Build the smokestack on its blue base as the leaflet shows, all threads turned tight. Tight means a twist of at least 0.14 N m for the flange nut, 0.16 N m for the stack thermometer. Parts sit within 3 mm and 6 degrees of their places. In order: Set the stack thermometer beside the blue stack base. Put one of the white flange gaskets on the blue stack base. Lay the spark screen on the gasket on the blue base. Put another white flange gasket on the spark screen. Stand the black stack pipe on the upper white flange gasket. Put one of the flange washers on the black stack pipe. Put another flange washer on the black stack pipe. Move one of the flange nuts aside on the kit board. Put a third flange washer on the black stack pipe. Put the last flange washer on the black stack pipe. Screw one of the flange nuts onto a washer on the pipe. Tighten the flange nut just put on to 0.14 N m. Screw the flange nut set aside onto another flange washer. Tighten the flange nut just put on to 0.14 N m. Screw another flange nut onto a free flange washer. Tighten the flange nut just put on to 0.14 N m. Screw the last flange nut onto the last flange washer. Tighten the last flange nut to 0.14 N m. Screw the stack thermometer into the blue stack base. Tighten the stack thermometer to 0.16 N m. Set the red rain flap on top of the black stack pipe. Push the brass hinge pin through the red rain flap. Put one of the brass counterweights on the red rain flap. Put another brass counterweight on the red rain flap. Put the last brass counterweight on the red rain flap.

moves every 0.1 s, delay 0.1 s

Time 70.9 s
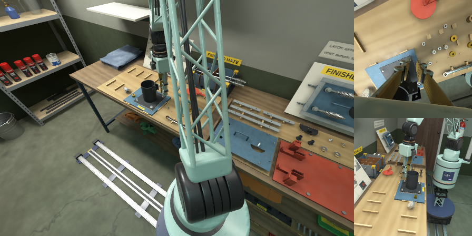C548 R483646439500600501533501406025e500466372

R537503476499539500500
R539504474499539500500
R539504474499539499500
R537504475499538499500
R532506479498535499500
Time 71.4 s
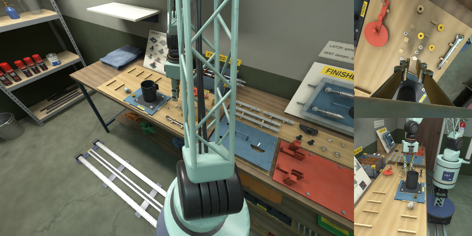C548 R503648426499600501464501407025e511461367

R526510483498528499500
R515513490499516498500
R507514495499506498500
R502511499
R501507500
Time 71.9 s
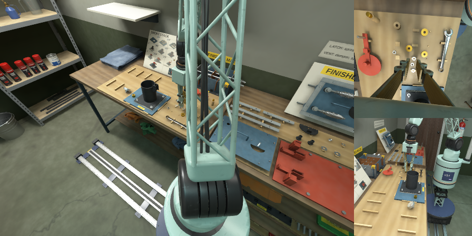C548 R511654421499600500439500420025e515463370

hold
R500501500
hold
hold
hold
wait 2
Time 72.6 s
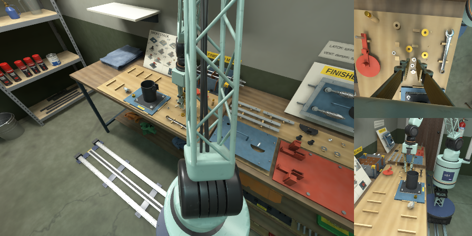C548 R511655421500600500440500420025e515464371

R499500500
hold
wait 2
R495504504500505500500
R490508507500509500500
R490513508500509500500
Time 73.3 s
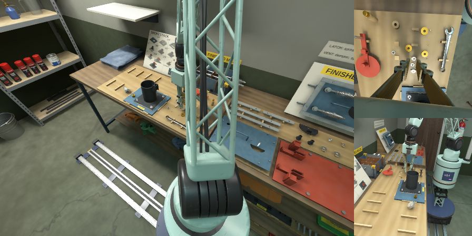C548 R509656423500600500435500424025e513465372

R493514505500507500500
R497513502
R499510500
R500506500
hold
